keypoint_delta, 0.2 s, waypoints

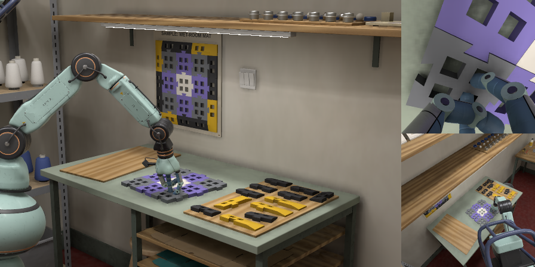R -111 729 2125, 12 98 13, 77 -17 61, 21, tips 0 28 103, 12 4 148, -12 5 147. Base. Camera 749, 0 23 97, 100 0 0

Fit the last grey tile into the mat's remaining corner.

R500501500512498509488503490t500500499i485499493m517498492 B500500500
